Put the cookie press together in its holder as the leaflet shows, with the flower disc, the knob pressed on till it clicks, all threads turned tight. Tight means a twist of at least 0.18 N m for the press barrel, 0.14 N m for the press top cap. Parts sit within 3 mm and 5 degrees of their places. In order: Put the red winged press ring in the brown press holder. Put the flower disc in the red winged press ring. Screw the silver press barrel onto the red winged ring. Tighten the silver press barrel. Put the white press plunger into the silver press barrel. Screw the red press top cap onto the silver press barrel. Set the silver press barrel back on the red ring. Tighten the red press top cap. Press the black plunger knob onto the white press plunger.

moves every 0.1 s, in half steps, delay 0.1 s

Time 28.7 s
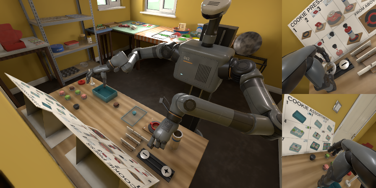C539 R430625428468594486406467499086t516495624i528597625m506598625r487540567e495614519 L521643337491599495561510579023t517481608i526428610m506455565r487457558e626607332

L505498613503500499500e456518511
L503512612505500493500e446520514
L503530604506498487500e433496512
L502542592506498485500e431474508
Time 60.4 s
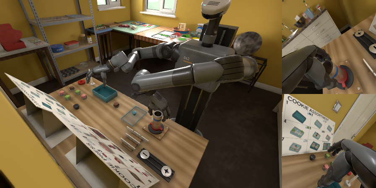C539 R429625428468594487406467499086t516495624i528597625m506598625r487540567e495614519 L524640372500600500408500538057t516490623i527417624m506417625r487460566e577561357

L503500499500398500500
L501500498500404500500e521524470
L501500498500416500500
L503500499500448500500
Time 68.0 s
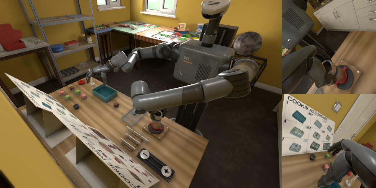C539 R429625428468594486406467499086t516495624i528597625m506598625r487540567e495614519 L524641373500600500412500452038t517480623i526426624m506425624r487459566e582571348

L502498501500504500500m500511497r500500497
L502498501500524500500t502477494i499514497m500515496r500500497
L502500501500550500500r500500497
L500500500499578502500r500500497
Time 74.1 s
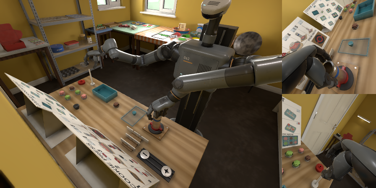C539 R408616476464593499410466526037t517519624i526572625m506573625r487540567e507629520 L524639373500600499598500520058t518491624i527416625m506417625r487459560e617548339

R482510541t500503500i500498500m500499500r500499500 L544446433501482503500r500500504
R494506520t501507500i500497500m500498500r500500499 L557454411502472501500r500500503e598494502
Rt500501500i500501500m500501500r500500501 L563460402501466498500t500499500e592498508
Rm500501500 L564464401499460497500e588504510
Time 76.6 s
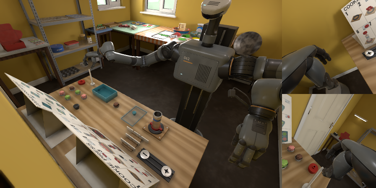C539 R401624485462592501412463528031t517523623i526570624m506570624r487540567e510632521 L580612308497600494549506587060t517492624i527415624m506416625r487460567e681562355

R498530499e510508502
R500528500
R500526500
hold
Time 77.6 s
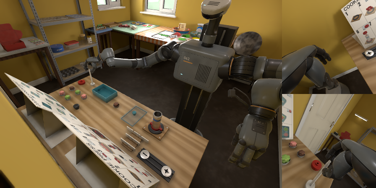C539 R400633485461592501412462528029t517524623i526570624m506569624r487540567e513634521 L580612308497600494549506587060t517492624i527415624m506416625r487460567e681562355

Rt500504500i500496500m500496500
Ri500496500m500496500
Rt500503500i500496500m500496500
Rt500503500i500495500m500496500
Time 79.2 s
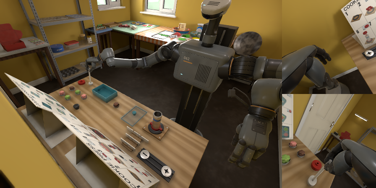C539 R400632485461592501412462528000t516537623i524555625m506553624r487540564e512634521 L580612308497600494549506587060t517492624i527415624m506416625r487460567e681562355

R502450501r500500497
R500448500t502507498i500495498m500498499r500500497
R500454500
R500468500r500501497
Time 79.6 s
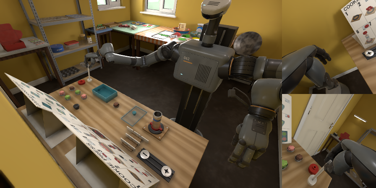C539 R400623485460592501412462528001t516537623i524555625m506553624r487540560e509631521 L580612308497600494549506587060t517492624i527415624m506416625r487460567e681562355

hold
hold
Rr500501499
hold
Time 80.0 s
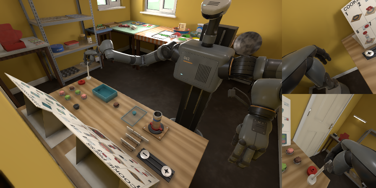C539 R400619485461592501412462528001t517536623i524555625m506553624r487541557e508630521 L580612308497600494549506587060t517492624i527415624m506416625r487460567e681562355

R506486495502498501500e498490506
R513464485504492498500
R529446462505482496500
R547442433507472493500
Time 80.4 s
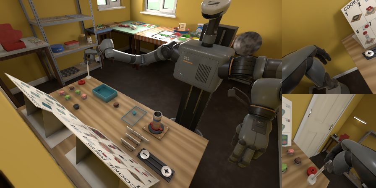C539 R402616484461592502411462526001t517536623i524555625m506553624r487542557e507628521 L580612308497600494549506587060t517492624i527415624m506416625r487460567e681562355

R557446408509462494500e476476496
R556456395508456496500t501509497i500494498m500497498r500501500e476476496
R553468388508450498500t502510497e477478491
R548476385510446500500t502512496i499493498m500496498e476478488
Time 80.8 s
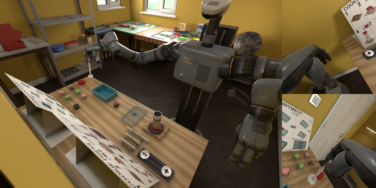C539 R412605465464593497407464500001t517537623i524555625m506552623r487542557e502623521 L580612308497600494549506587060t517492624i527415624m506416625r487460567e681563355

R546478384509442501500
R548482382508442503500i499492497
R553486386508444503500i499491497
R560488388509444501500
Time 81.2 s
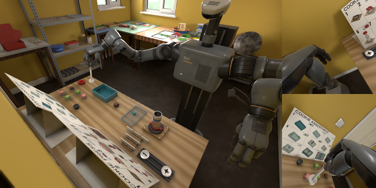C539 R423600440465593491415465460000t517537623i524555625m506552623r486543557e496618517 L580612308497600494549506587060t517492624i527415624m506416625r487460567e681562355

R571490394507444500500
R580492399506446502500
R589494406506448502500e477478477
R595494412506450502500
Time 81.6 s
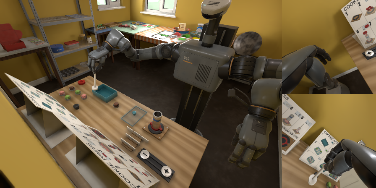C539 R437598417469594484439468428000t517537623i524555625m506551623r486543557e491614512 L580612308497600494549506587060t517492624i527415624m506416625r487460567e681562355

R601494421506452499500
R607494430506452499500
R611496441506454499500
R615496446505456496500
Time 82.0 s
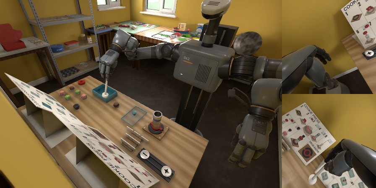C539 R459597400475595480468472409000t517537623i524555625m506551623r486543557e486609506 L580612308497600494549506587060t517492624i527415624m506416625r487460567e681562355

R619498451506458492500
R621498455507458490500
R620500457507458486500
R618500456508460479500
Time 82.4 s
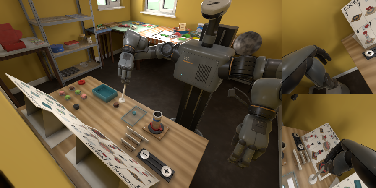C539 R484597389485597479497478403000t517537623i524555625m506551623r486543557e481606496 L580612308497600494549506587060t517492624i527415624m506416625r487460567e681562355

R615502453505464475500
R609504451504470473500
R594506453502480477500
R576508458501492484500
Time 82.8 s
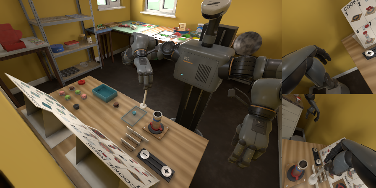C539 R509597379506598482519481404000t517537623i524555625m506551623r486543557e478607480 L580612308497600494549506587060t517492624i527415624m506416625r487460567e681562355

R552512468501498491500
R529518483
R512518494t502510497i499493497m500499500
R504510498498500499500t501508498
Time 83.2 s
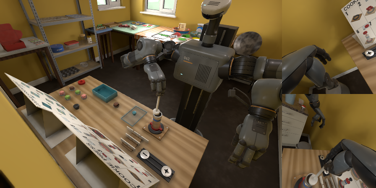C539 R521600372514598484521481404000t517537623i524555625m506551623r486543557e479608471 L580612308497600494549506587060t517492624i527415624m506416625r487460567e681562355

hold
Ri499494498
Rt502509497
R499502502
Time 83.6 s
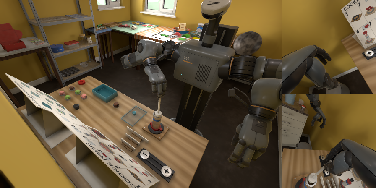C539 R522602371514598483521480404000t516536623i524554625m506552623r486543557e479609472 L580612308497600494549506587060t517492624i527415624m506416625r487460567e681562355

R496504502
R496504502
hold
R500502500
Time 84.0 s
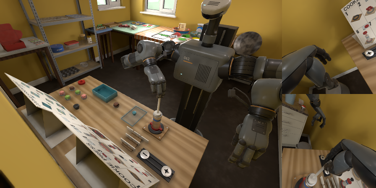C539 R521602372514598483521480404000t517537623i524555625m506552624r486543557e479610472 L580612308497600494549506587060t517492624i527415624m506416625r487460567e681562355

R500504500
R499506502
R499506502
R500504500
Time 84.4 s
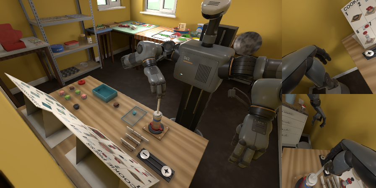C539 R521603372514598483521480404000t517537623i524555625m506552624r486543557e479610473 L580612308497600494549506587060t517492624i527415624m506416625r487460567e681562355

hold
hold
hold
R502524501
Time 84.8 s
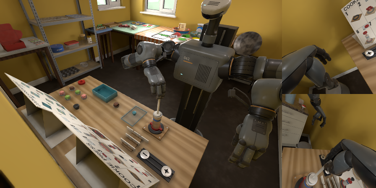C539 R521604372514598483521480404000t517537623i524555625m506552624r486543557e479610473 L580612308497600494549506587060t517492624i527415624m506416625r487460567e681562355

R502548501
R499558502
R499558502
R502560501
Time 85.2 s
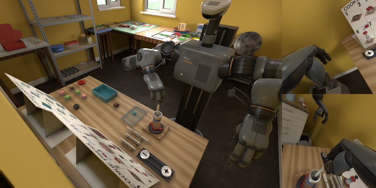C539 R521614372514598483521481404000t517537623i524555625m506552624r486543557e480614476 L580612308497600494549506587060t517492624i527415624m506416625r487460567e681562355

R503558499
R502552501498500499500
R500546500
R500536500
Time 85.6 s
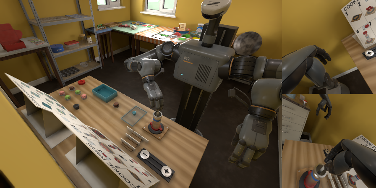C539 R521626372514598483521480404000t517537623i524555625m506552624r486543557e483619481 L580612308497600494549506587060t517492624i527415624m506416625r487460567e681562355

R500524500
R502512501
R500504500
Rt502509497i499492497
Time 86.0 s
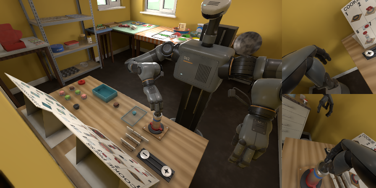C539 R521630372514597483521480404000t517537623i524555625m506552624r486543557e484622483 L580612308497600494549506587060t517492624i527415624m506416625r487460567e681562355

Rt503510497m500498499
Rt502508497i499493497
Rt500503499i500498499m500499500
Rt500499500i500501500m500501500
R500502500500502500500t500499500i500502500m500502500
Rt500498500i500502500m500503500
Rt500498500i500502500m500503500
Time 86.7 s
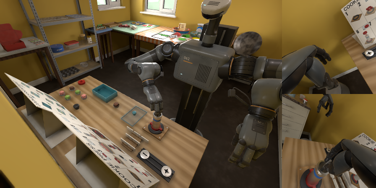C539 R521630372514597482521480404003t517536623i524556625m506552623r486543557e484622483 L580612308497600494549506587060t517492624i527415624m506416625r487460567e681562355

R500496500t500494500i501507500m500508501r500499501
R500474500t500489500i501512500m500514501r500499505
R495452504502502501500t500485500i501515500m500517501r500497506
R467452523505510503500t500483501i502516500m500518501r500498506
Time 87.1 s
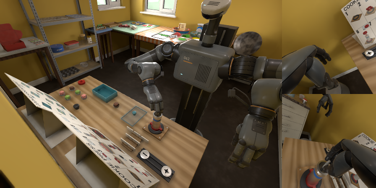C539 R521628372514597482520480404017t517529623i525564625m506561624r487542558e484621482 L580612308497600494549506587060t517492624i527415624m506416625r487460567e681562355

R434464542508518506500t500482500i502517500m500518500r500499505
R406482547510524510500t500482500i502517500m500518500
R391492541510530514500t500488500r500500502
R384498537506534516500t500494500
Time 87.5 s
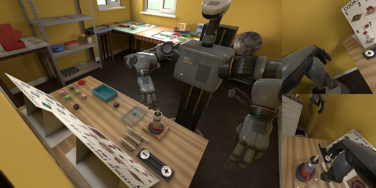C539 R509620379508599486510485402061t517508624i527585625m506585625r487540565e482614489 L580612308497600494549506587060t517492624i527415624m506416625r487460567e681562355

R386500538500536517500t500499500r500500501
R387502541496538517500e518492561
R386502545489538516500e527504563
R387504551483540517500e537514569
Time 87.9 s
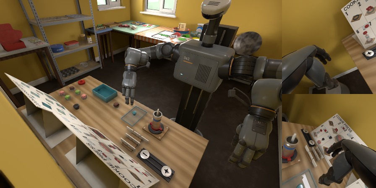C539 R484620388493599486485486402072t517502624i528591625m506591625r487540567e484610502 L580612308497600495549506587060t517492624i527415624m506416625r487460567e681562355

R392504554480542518500e543524564
R396504562485542514500
R400506567491542506500
R401506573493544503500
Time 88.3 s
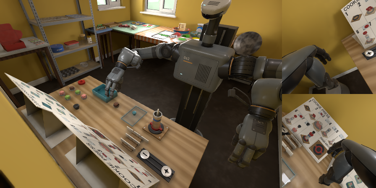C539 R460620400477595479460471413072t517502624i528591625m506591625r487540567e492614515 L580612308497600494549506587060t517492624i527415624m506416625r487460567e681562355

R405506578494546501500
R410508584494548498500
R414508589494548498500
R419508592493548500500
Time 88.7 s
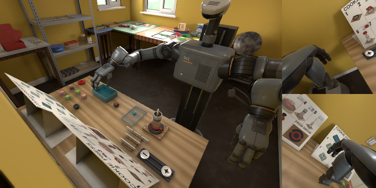C539 R439621417471594483434467432072t517502624i528591625m506591625r487540567e499618521 L580612308497600495549506587060t517492624i527415624m506416625r487460567e681562355

R421510596493550500500
R426512597492550502500
R429512599492550502500
R434514603493550500500e518516505
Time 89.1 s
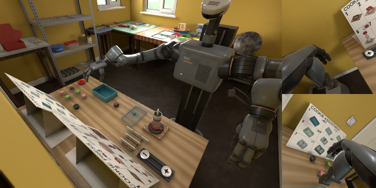C539 R423623437466593488415464462072t517502624i528591625m506591625r487540567e504623523 L580612308497600495549506587060t517492624i527415624m506416625r487460567e681562355

R437516605491550499500e515514503
R439520606492550502500e511516498
R440524604492550502500e506516495
R435528601493546503500e501512491
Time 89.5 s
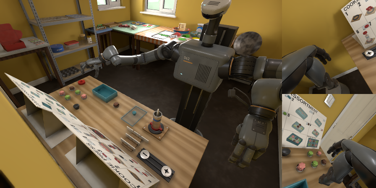C539 R409626460463593495407463497072t517502624i528591625m506591625r487540567e508627524 L580612308497600494549506587060t517492624i527415624m506416625r487460567e681562355

R431534596495540504500e496510488
R431540586495532504500e493508485
R432544577495524504500e491506484
R443546558
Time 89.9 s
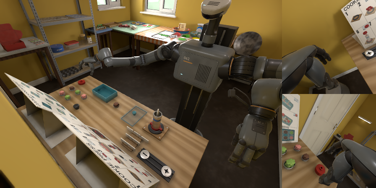C539 R395632481461592501411462526072t517502624i528591625m506591625r487540567e507629522 L580612308497600494549506587060t517492624i527415624m506416625r487460567e681563355

R458546539
R476540520
R489530509
R496518502500502500500
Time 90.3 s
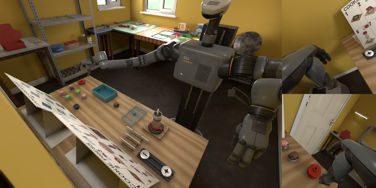C539 R385641491460592502413462531072t517502624i528591625m506591625r487540567e506629519 L580612308497600494549506587060t517492624i527415624m506416625r487460567e681562355

hold
hold
R500500500
R498502499501500498500
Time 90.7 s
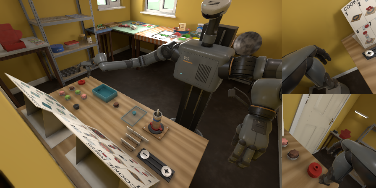C539 R385643491460592502413462531072t517502624i528591625m506591625r487540567e506630519 L580612308497600494549506587060t517492624i527415624m506416625r487460567e681562355

R487512498499500487500
R476522496499498473500
R470528494500498466500
R470530494499500463500
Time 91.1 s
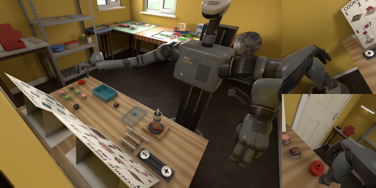C539 R382647491473596502409474531072t517502624i528591625m506591625r487540567e502628516 L580612308497600494549506587060t517492624i527415624m506416625r487460567e681562355

R470532494498500464500
R473534496499500470500
R482534497499500480500
R491532499500500490500
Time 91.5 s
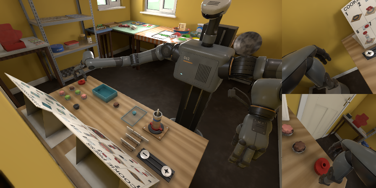C539 R377655490497600500405498532072t517502624i528591625m506591625r487540567e490620505 L580612308497600494549506587060t517492624i527415624m506416625r487460567e681562355

R498532499
R500530500
R500518500
hold
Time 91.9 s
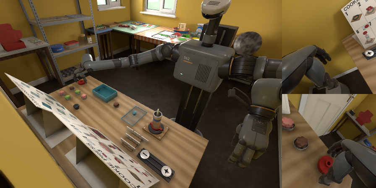C539 R376661490500600500405500532072t517502624i528591625m506591625r487540567e488620500 L580612308497600494549506587060t517492624i527415624m506416625r487460567e681562355

hold
R500500500
Rt500502500i500499500m500497500
Rt500508500i499493500m500492500
Rt500511500i499489500m500488500
Rt500511500i499489500m500488500
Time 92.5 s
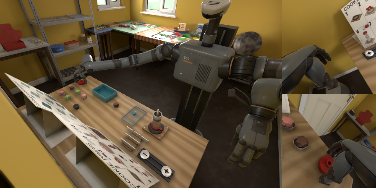C539 R376661490500600500405500532067t517505624i527588625m506588625r487540567e488621500 L580612308497600494549506587060t517492624i527415624m506416625r487460567e681562355

Rt500510500i499490500m500495500
Rt500497500i500495500m500501500
Rt501505499i500498499m500496499r500500499
Rt501514498i500495499m500492498r500500497
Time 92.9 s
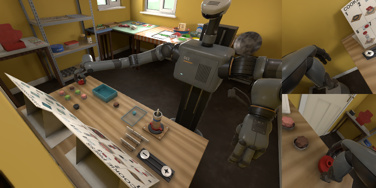C539 R376661490500600500405500532053t516511624i526579625m506580625r487540567e488621500 L580612308497600494549506587060t517492624i527415624m506416625r487460567e681562355

R500498500t502522498i499493499m500490498
R500486500t501520498i499492499r500500497
R500472500t501521497i499489498m500488497r500500497
R502456501r500500497
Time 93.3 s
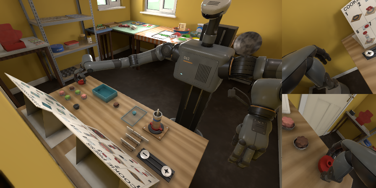C539 R376660490500600500405500532050t517513624i526579625m506580625r487540564e488620500 L580612308497600494549506587060t517492624i527415624m506416625r487460567e681562355

R502446501i499489499r500500497e494478513
R500448500
R500460500t502521497i499490499m500488498r500501497
R500478500
